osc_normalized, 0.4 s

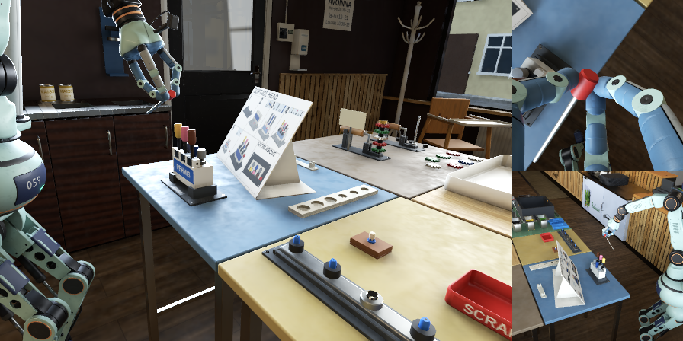R 488 -212 290, 42 -18 -89, -72 -66 -21, 8, tips 0 -26 146, 5 1 147, -5 1 147. Base. Camera 645 -947 378, 6 94 -33, 100 -5 4

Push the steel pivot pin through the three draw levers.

[0.000, 0.000, 0.000, 0.000, 0.000, 0.000, 0.63, 0.000, 0.000, 0.000, 0.000, 0.000, 0.000, 0.000, 0.000, 0.000, 0.000, -0.001, 0.003]
